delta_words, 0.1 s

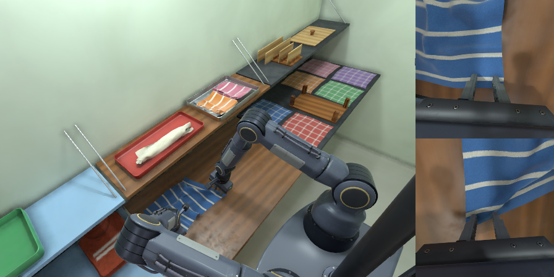R -45 994 662, -20 98 9, -70 -21 69, 30. L -243 994 457, -10 98 19, 72 20 -67, 30. Base. Camera 1013, -7 69 73, 100 10 0

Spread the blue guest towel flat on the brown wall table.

R right 19 down 3 away 1 tipnear 1 tipright 2 open 1 L right 11 down 3 near 8 tipnear 2 tipright 1 open 1 B500500500
